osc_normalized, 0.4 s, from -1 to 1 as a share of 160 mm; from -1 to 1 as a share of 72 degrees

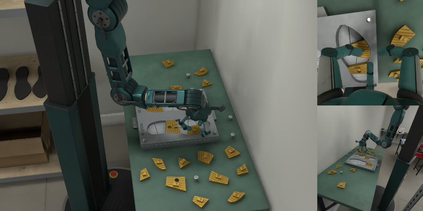R 390 73 62, 0 -1 -100, -15 -99 1, 38, tips 0 -28 136, 23 14 137, -24 14 137. Base. Camera 629 -1075 1339, -24 67 -70, 94 33 0

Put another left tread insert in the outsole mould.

[0.278, -0.374, -0.013, 0.006, -0.005, -0.199, 0.48, 0.000, 0.000, 0.000, 0.000, 0.000, 0.000, 0.000, 0.000, 0.000, 0.000, 0.000, 0.000]
